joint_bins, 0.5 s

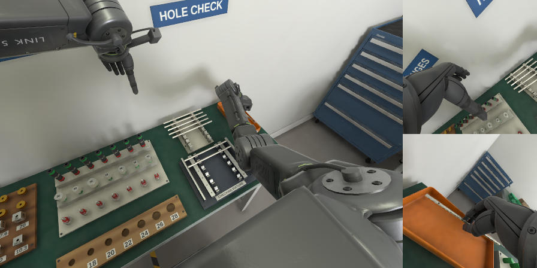R joints 39 14 13 51 -38 -79 75, 571 -501 875, 0 -9 -100, -1 -100 9, 3, tips 13 32 104, 20 47 105, 5 47 106, -8 34 52, -17 33 47. L joints 120 6 -110 85 -95 69 -99, 562 -65 1198, 0 0 -100, -100 0 0, 81, tips 13 10 103, 18 -89 104, 3 -90 105, -11 -90 102, -24 -88 86. Torso joints 812. Base. Head -29 52. Camera 121 -38 1476, 54 -30 -79, -48 -88 0

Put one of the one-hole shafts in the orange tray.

139 125 139 88 111 150 151 0 128 128 128 128 128 128 128 128 128 128 128 128 128 128 128 128 128 128 128 128 128 128 255 128 128 128 128 128 128 128 128 128 128 128 128 128 128 128 129 128 128 128 128 128
